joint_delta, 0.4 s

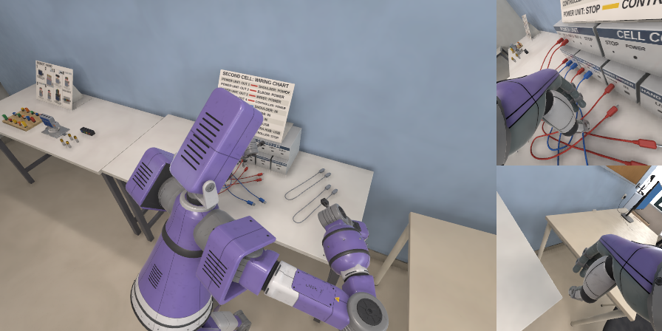R joints 82 71 -68 127 41 -88 94, 467 -307 192, 7 6 -100, 78 -62 2, 25, tips 15 27 124, 24 67 125, 7 66 125, -10 41 66. L joints 62 41 -44 93 19 -115 117, 512 348 103, 10 2 -99, 3 -100 -1, 23, tips 15 -28 125, 24 -66 126, 7 -66 126, -10 -40 66. Torso joints 469. Base. Camera -167 -482 1113, 48 54 -69, 73 -68 -3

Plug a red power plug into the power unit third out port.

R501501501501501499500501t500500500i500499500m500500500r500500500 L531435486346492496604499t500500500i500500500m500500500r500500500 B500500500
